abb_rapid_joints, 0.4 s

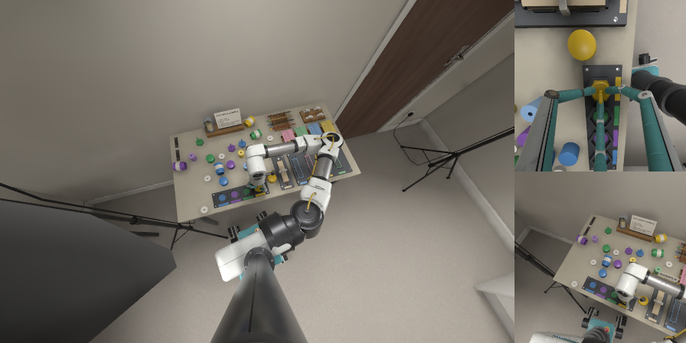R joints 71 54 -80 134 -103 96 119, 300 -155 44, -1 -4 -100, -76 65 -2, 21, tips 0 -17 199, 15 9 200, -15 9 199. Torso joints 376. Camera 48 -32 1015, 33 -15 -93, -42 -91 0
MoveAbsJ [71.1,54.0,-80.1,134.3,-103.2,95.9,119.4], vmax, fine, tool0;
g_MoveTo 21.4;
Set_thumb [0.0,-17.0,199.4];
Set_index [14.8,8.8,199.6];
Set_middle [-14.7,8.7,199.4];
Set_torso [375.7];

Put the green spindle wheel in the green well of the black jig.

MoveAbsJ [78.1,51.0,-76.4,131.5,-95.7,99.4,119.6], vmax, fine, tool0;
g_MoveTo 21.6;
Set_thumb [0.0,-17.1,199.4];
Set_index [14.9,8.7,199.5];
Set_middle [-14.8,8.9,199.3];
